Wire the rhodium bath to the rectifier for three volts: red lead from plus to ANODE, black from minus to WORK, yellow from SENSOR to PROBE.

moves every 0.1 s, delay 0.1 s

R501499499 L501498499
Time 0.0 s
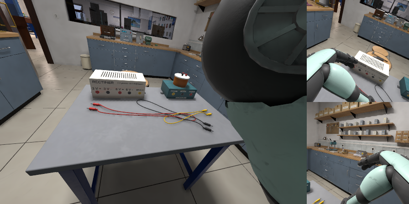C533 R589500272485558580577457546080t513490603i518589604m503590605e524496269 L477487287556548567580488442081t513510603i518411604m503411605e409497229 E481506

R501497498 L501496498
R501491497e499497501 L501491496501500500500e499492494
R503482492502500501500e503488499 L502484495e499483489
R505473484504500501500e505476492 L502479494e500477488
R507466478505500501500e504468485 L501476496e500475488
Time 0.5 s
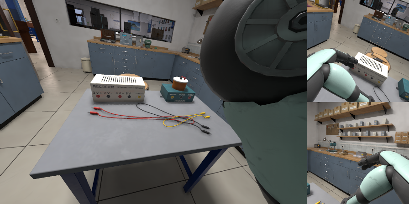C531 R588500273485557581578456545080t513490603i518589604m503590605e524498270 L476487289556548568580489442081t513510603i518411604m503411605e408499229 E481506

R508459475505500502500e505462479 L501472498501500501500e501473488
R508457475506500502500e505462477 L500472499e502474489
R507462479505500502500e505466480 L500476500e502475490
R506468482504500501500e504469484 L500478500e501477491
R506470482504500501500e504470485 L500479500e501478492
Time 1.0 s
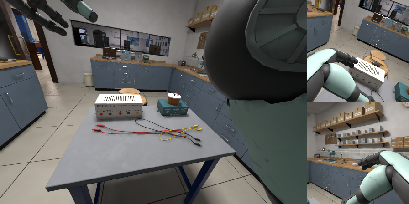C526 R588499273482548586579455542080t513490603i518589604m503590605e524496270 L472493299555548569581490443081t513510603i518411604m503411605e406503232 E481506

R507469481504500502500e505470484 L500479499e501478492
R507470482504500502500e504471485 L500480499e501479493
R506471483504500501500e504471485 L501479499e502478493
R506470482504500501500e504471485 L501478500e502477493
R506470482504500501500e504471485 L500479500e502478493
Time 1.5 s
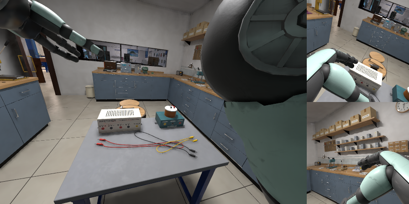C521 R588499274480541589579453539080t513490603i518589604m503590605e524496271 L468499309554548569582490443081t513510603i518411604m503411605e404508236 E481506

R506472483504500501500e504472486 L500480500e502479494
R506471483504500501500e504472486 L500479500e503478494
R506473484503500501500e504473487 L500480500e503479494
R506475485503500501500e504474488 L500480500499500499500e503480495
R506474486503500502500e504475487 L500480501e503480495
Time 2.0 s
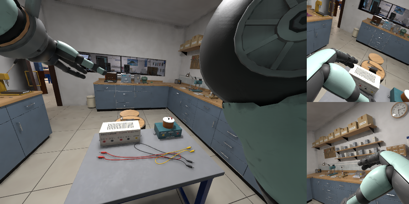C518 R588500275479534592580452536080t513490603i518589604m503590605e524495271 L465504318554548569582489444081t513510603i518411604m503411605e402511241 E481506

R505475486503500502500e503476488 L500481501e503480495
R505476487503500501500e503476489 L500482501e502481496
R504480489e504476491 L500485501e501482496
R503486492501500500500e503481495 L500489501e501484497
R502492495e501490498 L500495501499500500500e500492499
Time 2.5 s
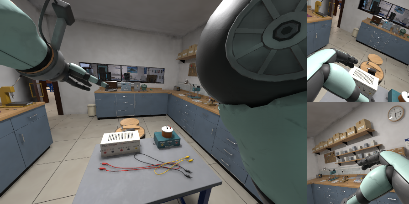C514 R587502277478530593581452534080t513490603i518589604m503590605e523495271 L461509327554548569582489444081t513510603i518411604m503411605e400514245 E481506

L500499501
hold
hold
R501498498
hold
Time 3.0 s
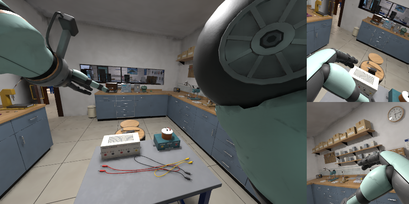C514 R587502277478530593581452534080t513490603i518589604m503590605e524494271 L461511328554549569582488444081t513510603i518411604m503411605e400513245 E481506

Rm500499500
Ri498500500m500484499 L501498498
Ri496500500m500463488
Ri496500500m501452468
Ri497500500m502463463
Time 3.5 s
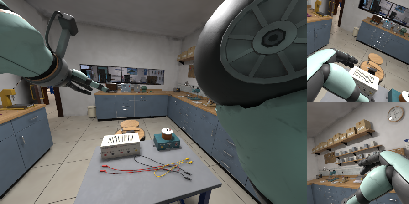C514 R587502277478530593581452534074t513490603i515589604m503564600e523494271 L461511328554549569582488444081t513510603i518411604m503411605e400513246 E481506

Rm502483472
hold
Rm500498494
Rm500500496
Re503501506
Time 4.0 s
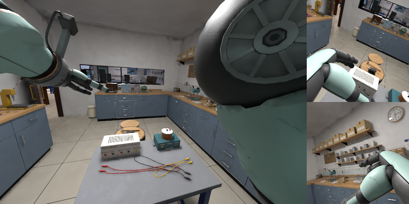C514 R587502277478530593581452534060t513489603i513589604m505536565e524494271 L461511328554549569582488444081t513510603i518411604m503411605e400513246 E481506

Rm500500498e508501512
Re511501514
Re511501513
hold
hold
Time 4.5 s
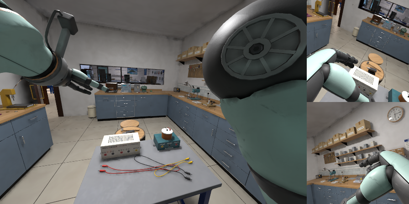C514 R587502277478530593581452534060t513489603i513589604m505536562e528494276 L461511328554549569582488444081t513510603i518411604m503411605e400513245 E481506

hold
hold
B505504503
B515510507
B524517512
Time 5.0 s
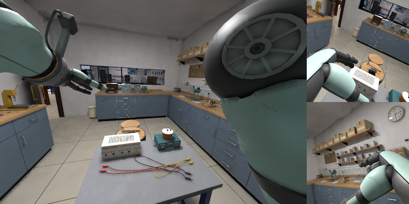C514 R587503277478529593581453534060t513489603i513589604m505536562e528494277 L461510328554549569582489444081t513510603i518411604m503411605e399514246 E481506

B533523517
B541529521
B546533524
B549536525
B551537526
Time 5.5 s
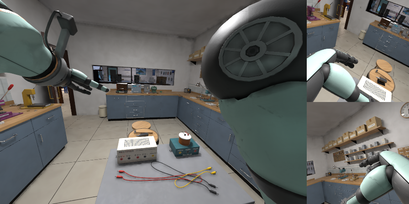C514 R587502277478530593581452534060t513489603i513589604m505536562e531494274 L461511328554549569582488444081t513510603i518411604m503411605e403513244 E481506

B551537526
B548535525
B544531523
B537526519
B529521514
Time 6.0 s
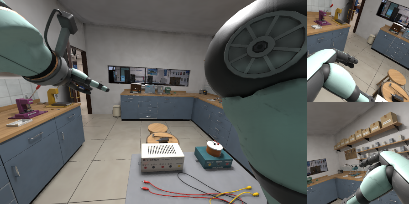C514 R587502277478530593581452534060t513489603i513589604m505536562e532494274 L461511328554548569582488444081t513510603i518411604m503411605e404513244 E481506

B520514510
B510507505
hold
hold
hold
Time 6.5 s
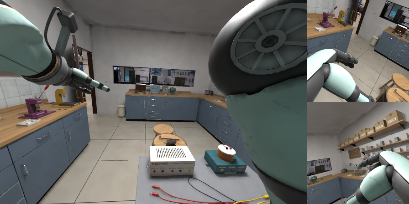C514 R588502276478529593581452534060t513489603i513589604m505536562e530493275 L462510327554548569582488444081t513510603i518411604m503411605e401513245 E481506

hold
R497499502500500500500
hold
hold
hold
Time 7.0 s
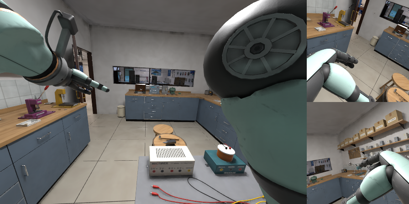C514 R587502277478529593581452534060t513489603i513589604m505536562e529494276 L461511328554549569582488444081t513510603i518411604m503411605e401513245 E481506

hold
hold
E499512
E496538
E493572
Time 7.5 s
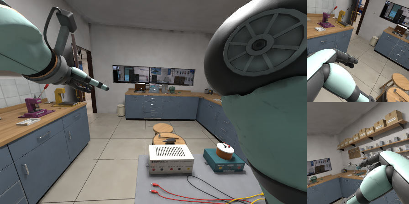C516 R587502277478529593581452534060t513489603i513589604m505536562e528493277 L461510328554549569582488444081t513510603i518411604m503411605e400513245 E480508

E490601
E489616
E490612
E492590
E495556
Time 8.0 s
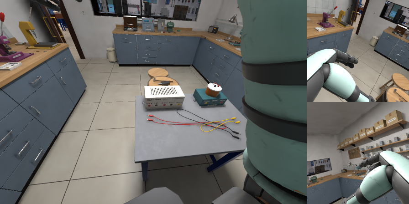C546 R584490285473529592579452539060t513489603i513589604m505536562e525482281 L455499329550548572585488449081t513510603i518411604m503411605e399501243 E477539

hold
hold
hold
hold
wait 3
R501498500500501500500
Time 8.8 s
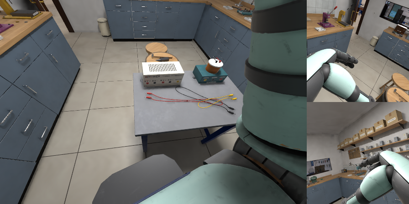C554 R583488288472529591579452540060t513489603i513589604m505536562e524479283 L453496330549549572586488450081t513510603i518411604m503411605e398499244 E477547

R501497502500502500500
R501496504499504499500
R501493507499507498500
R500491511499509498500e498520531
R499490514500510497500e499526537
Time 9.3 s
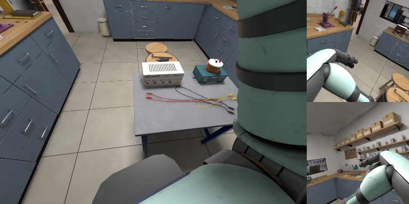C554 R583486290478531593580452535060t513489603i513589604m505536562e523483289 L453496330549548572586488450081t513510603i518411604m503411605e398499244 E477547

R497489518500511495500e499533540
R494488521500511493500e499540543
R491488525500511491500e504546543
R486489530500510489500e507555544
R481492536500508487500e510563542
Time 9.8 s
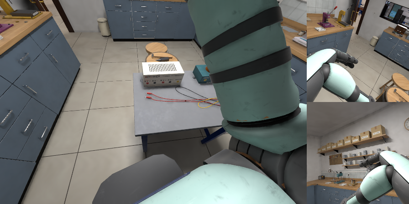C554 R581481301502533594580443518060t513489603i513589604m505536562e524502311 L453496330549548572586488450081t513510603i518411604m503411605e398499244 E477547

R476498542500506485500e514570536
R471505547498503484500e520575531
R466514552496499483500e526577523
R463526555495496483500e531580514
R462539556492493483500e535581505
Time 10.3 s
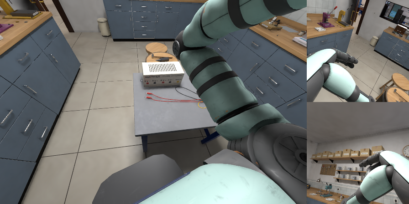C554 R566482326521533592562423514060t513489603i513589604m505536562e534539329 L454496330549548572586488450081t513510603i518411604m503411605e398499243 E477547

R461551556489490485500e538577496
R460564555486486487500e540572487
R458577555483482490500e542567479
R453590553478478494500e541560472
R451604546474475499500e540551468
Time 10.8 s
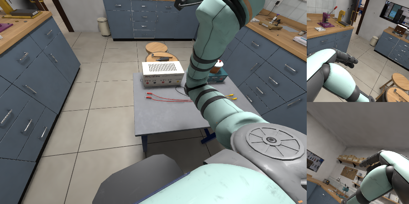C555 R544514357513548587534416542060t513489603i513589604m505536562e555580325 L454496330549549572586488450081t513510603i518411604m503411605e399499243 E477547

R453616534470474505500e538544465
R460621520467477511500e535537464
R469616504466483515500e532528465
R478605491467488517500e528522468
R487588484470493516500e523516472
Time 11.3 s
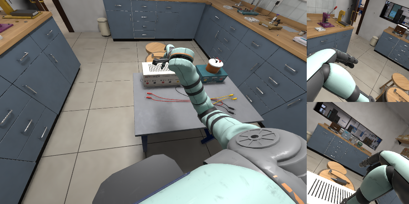C554 R519579372476585546514456589060t513489603i513589604m505536562e575603306 L454496330549549572586488450081t513510603i518411604m503411605e398499243 E477547

R493569482475497514500e518511477
R497549484482499511500e514507483
R499530488488500507500e509504490
R499512494
hold
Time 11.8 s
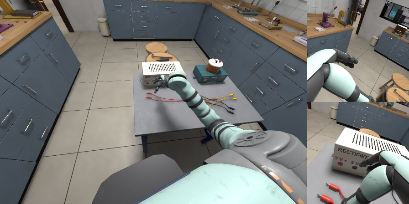C554 R514614363454588508514499599060t513489603i513589604m505536562e584609295 L454496330549549572586488450081t513510603i518411604m503411605e398499243 E477547

R500498499
R500498499500500500500
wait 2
R500497499
R500496498
hold
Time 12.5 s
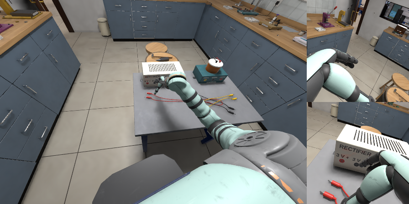C554 R514615363454588506514500599060t513489603i513589604m505536562e584609294 L454496330549549572586488450081t513510603i518411604m503411605e398499243 E477547

hold
hold
R500505499t500505501i500496501 L490501493500497500500
R500514499t500509500i499491499 L480503488500494500500
R499523499t500511496i500488495 L471504483500492500500
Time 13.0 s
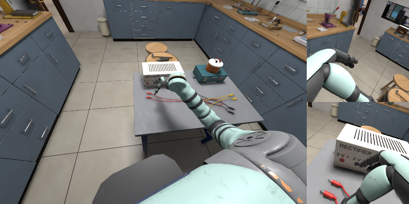C555 R514617362454588506514500599057t513492604i513586605m505536562e584609294 L450497328547549574587488452081t513510603i518411604m503411605e397499242 E477547

R499530499t500513489i500486487 L466505481500491500500
R497532499t500512487i500489488 L465505480500490500500
R496531499t500511490i500490492 L465506480500489500500
R495524499t501511495i501490497 L465506481500490500500
R496516500t501510498 L465506481499490500500
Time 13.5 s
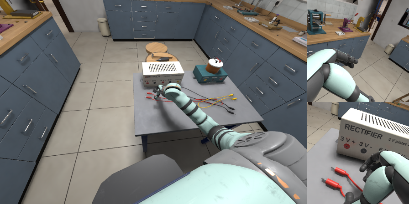C554 R513633363454588506514500599028t513511592i513567592m505536562e584613288 L432501319533548581594488469081t513510603i518411604m503411605e390501230 E477547

R498508500t501505499 L465506480499489500500
Ri501496500 L465505480500489500500
R500499499i500497500 L466505480500490500500
L466506481499490501500
Rt500503500 L465506481499489501500
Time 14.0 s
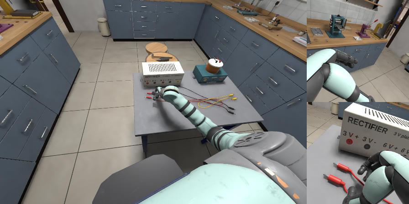C554 R512637363454588506514500599017t514518590i514558591m505536562e583614287 L412505309517548586598488487081t513510603i518411604m503411605e384506216 E477547

Rt499502500i500498500 L465506481500489500500
Rt500507499i501493498m500500498 L466506481500490500500
Rt500501500i500499500m500501500 L466506481499490500500
Rt501501500i500502500 L466506481499489500500
Rt500499501m500500501 L467505482500490500500
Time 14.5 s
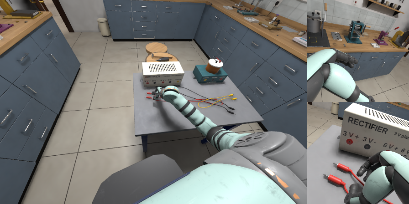C554 R512637363454588506514500599011t514522590i515555591m505537562e583614287 L391509299500549587599488507081t513510603i518411604m503411605e382512203 E477547

L472504484500491500500
L478503487500493501500
L488502493500496501500
hold
L501498499
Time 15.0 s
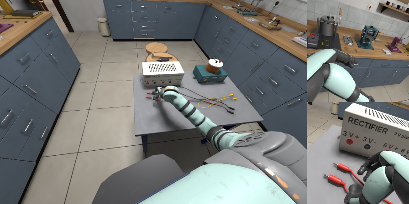C554 R512637363454588507514500599013t514521591i514558591m505537562e583614287 L379511292489548587598488519081t513510603i518411604m503411605e381515196 E477547

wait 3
L502498499
R501499499 L502497498
hold
hold
L501498499
hold
R499500500500500498500
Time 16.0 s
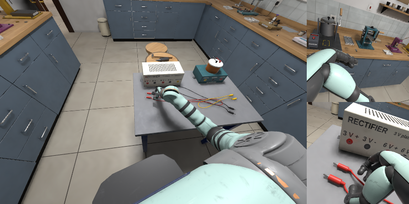C554 R512637363454588506514500599013t514521591i514558591m505537562e583614287 L379511292489548587597488519081t513510603i518411604m503411605e381515196 E477547

R494504501499499494500
R488508502498498490500
R483512504498498486500
R483514504499499486500
R488513502499499490500
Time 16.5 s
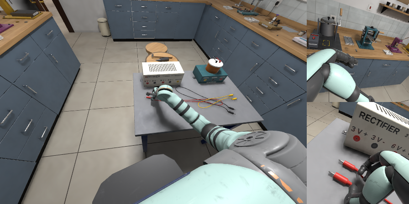C554 R507642364467594503511500599013t514521591i514558591m505537562e576614292 L379511292489548587597488519081t513510603i518411604m503411605e381515196 E477547

R493510500500499495500
R497508499
R500506499500500500500
hold
hold
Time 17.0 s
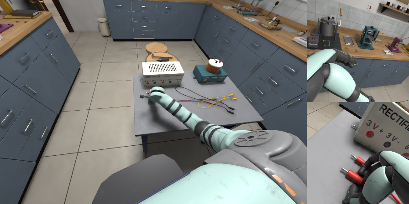C554 R503647365476597503510500599013t514522590i514558591m505537562e570614294 L379511292489548587597488519081t513510603i518411604m503411605e381515196 E477547

hold
R501499500t500499501i500500501e502498503
R501497500
R501496500t500499501
Rt500499500
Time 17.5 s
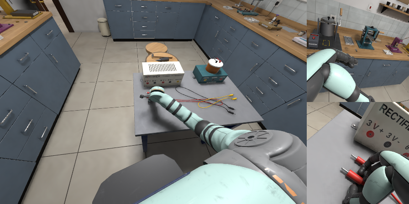C554 R504647365476597502510500599013t514521591i514558592m505537562e571613294 L379511292489548587597488519081t513510603i518411604m503411605e381515196 E477547

hold
hold
Rt500501500
Rt500503500i500497500
Rt500505500i500495500
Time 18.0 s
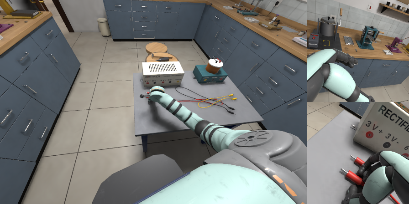C554 R504647365476597502510500599014t514521591i514558592m505537562e571613294 L379511292489548587597488519081t513510603i518411604m503411605e381515196 E477547

Ri500495500
Ri501494500
Rt501502500i501494500
Ri501494500
Rt500502500i500494500
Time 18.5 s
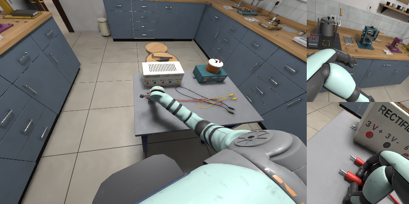C554 R504647365476597502510500599005t514526591i515550592m505536562e571613294 L379511292489548587597488519081t513510603i518411604m503411605e381515196 E477547

Rt500503500i501494500
Rt500505497i501494496m500500499
Rt502513492i503488490m500500497
R501498499t502518488i504483485
R501491499t502518490i504484488m500500497
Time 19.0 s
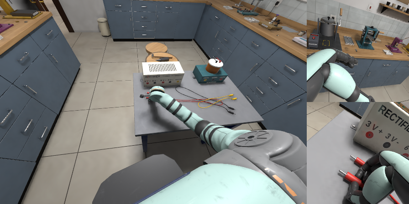C554 R504647365476597502510500599001t515527590i516546591m505537560e571613294 L379511292489548587597488519081t513510603i518411604m503411605e381515196 E477547

R500482500500501500500t502519490i504482488m500500497
R500473500497507501500
R501467500493514502500i504482487m500500497
R501473501491520505500
R500484501491524507500
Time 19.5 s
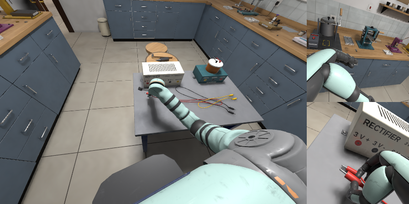C554 R504635365473596500525507597001t515528590i516546592m505537556e565614295 L379511292489548587597488519081t513510603i518411604m503411605e381515196 E477547

R500491501491525508500m500500498e471501499
R501495501490526509500e481497504
R501497501490526509500e488494508
R501498501491525509500m500501498e491494507
R501499501491525510500e488496504
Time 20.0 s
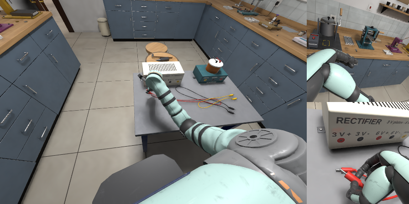C554 R503631366457590499563531571001t515528590i516546592m505537554e553613296 L379511292489548587597488519081t513510603i518411604m503411605e382515195 E477547

R501500501491525510500
R500500502491525509500
R500502502491525509500
R500504504492524509500e482495500
R500507506492522508500e488494504
